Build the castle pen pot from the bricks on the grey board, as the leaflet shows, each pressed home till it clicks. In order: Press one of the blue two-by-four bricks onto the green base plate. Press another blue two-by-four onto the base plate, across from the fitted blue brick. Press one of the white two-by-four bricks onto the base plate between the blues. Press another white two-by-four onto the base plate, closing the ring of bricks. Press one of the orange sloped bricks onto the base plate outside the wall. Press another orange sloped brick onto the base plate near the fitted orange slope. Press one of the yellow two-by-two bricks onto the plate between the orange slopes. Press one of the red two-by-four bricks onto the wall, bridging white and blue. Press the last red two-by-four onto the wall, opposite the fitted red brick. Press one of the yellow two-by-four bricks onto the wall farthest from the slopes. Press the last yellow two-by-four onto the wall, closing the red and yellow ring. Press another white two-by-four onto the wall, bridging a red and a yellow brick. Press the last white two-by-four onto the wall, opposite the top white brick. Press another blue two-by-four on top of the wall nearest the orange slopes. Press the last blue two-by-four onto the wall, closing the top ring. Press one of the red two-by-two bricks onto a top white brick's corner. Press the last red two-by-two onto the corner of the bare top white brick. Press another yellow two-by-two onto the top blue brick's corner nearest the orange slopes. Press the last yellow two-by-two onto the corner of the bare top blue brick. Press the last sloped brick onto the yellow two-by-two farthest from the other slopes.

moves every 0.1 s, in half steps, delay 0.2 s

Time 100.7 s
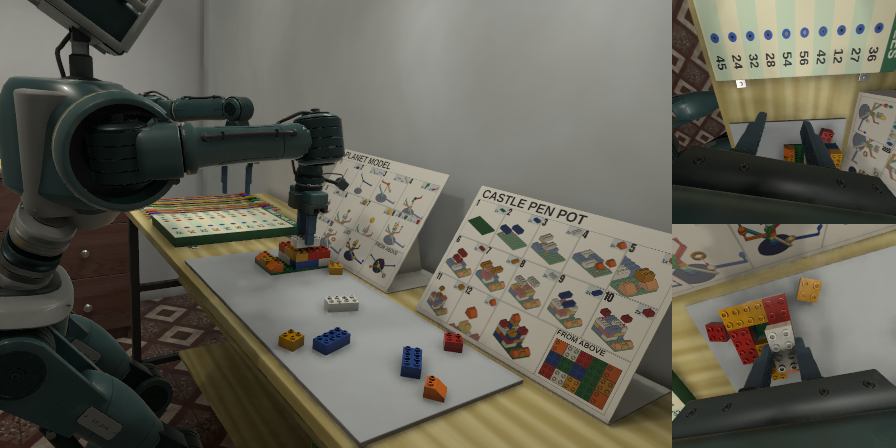C515 R487593540499600499553500415030e493524466 L438574577500600500595500530048e370527608

hold
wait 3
R501504498e499492502
R501510498e500500500
R500512500e500504500
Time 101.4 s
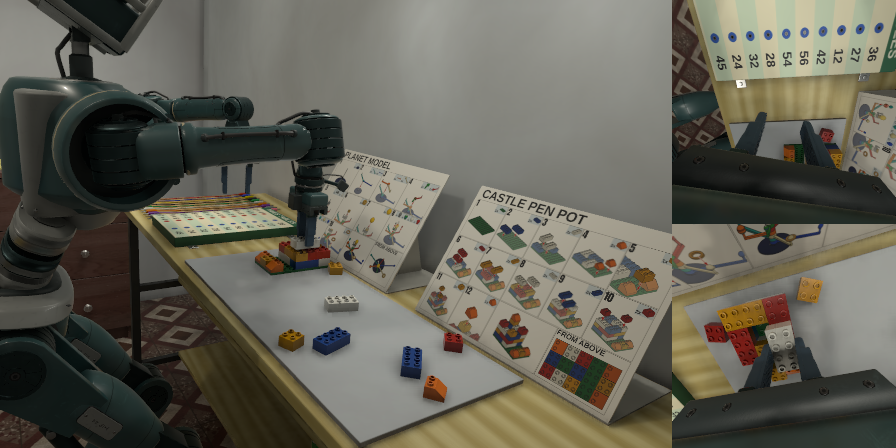C515 R487594539499600499553500415030e493523466 L438574577500600500595500530048e369527608

R500514500
R500518500
R500526500
R500536500501500498500
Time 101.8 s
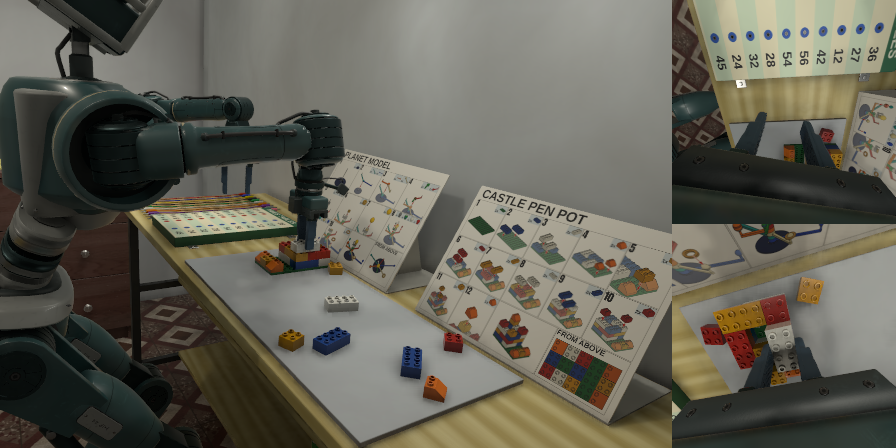C515 R487596539499600500553500415030e493524467 L438574577500600500595500530048e370527608

R500544500
R500542500499498502500
R500540500497500503500
R500522500
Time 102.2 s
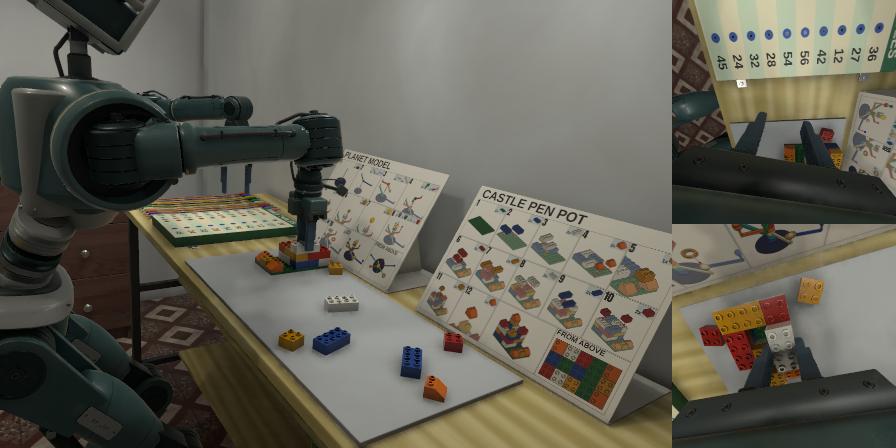C515 R487597539500600500553500415030e493525467 L437574577500600500595500530048e370527608

R500504500500500500500
R500500500
hold
hold
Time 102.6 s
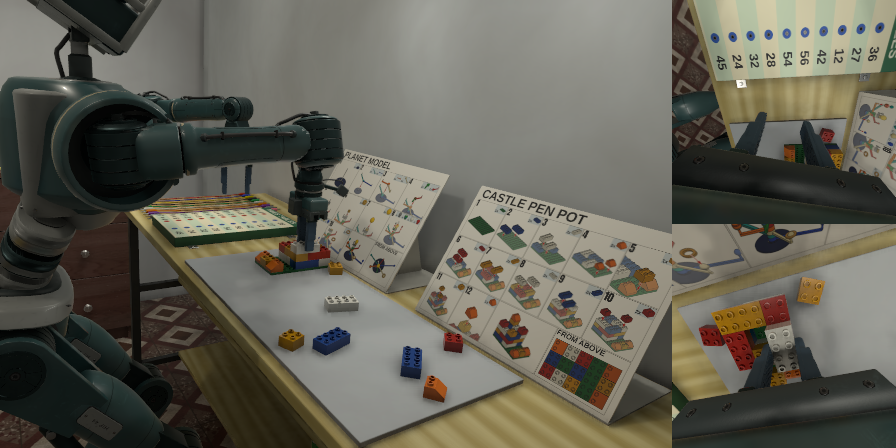C515 R487597539499600499553500415030e493524467 L438574577500600500595500530048e369527608

hold
R500500500500500500518 L500500500
hold
hold
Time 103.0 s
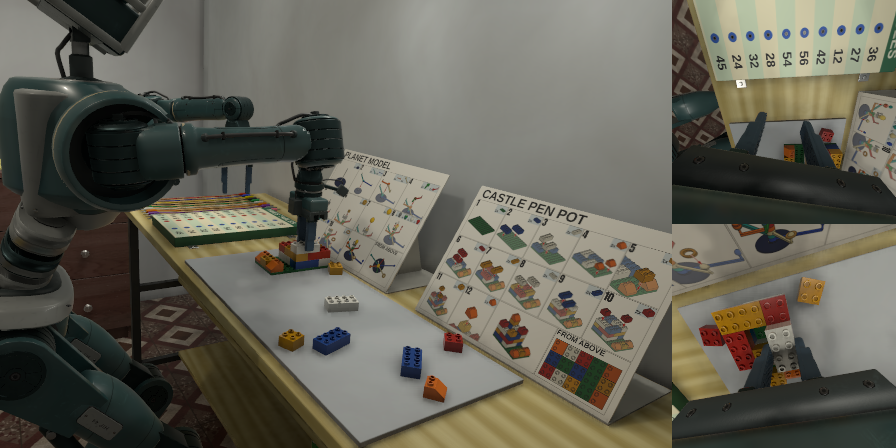C515 R487597539499600499553500415034e493524467 L438574577500600500595500530048e369527608

hold
R500498500
R500482500
R501466496
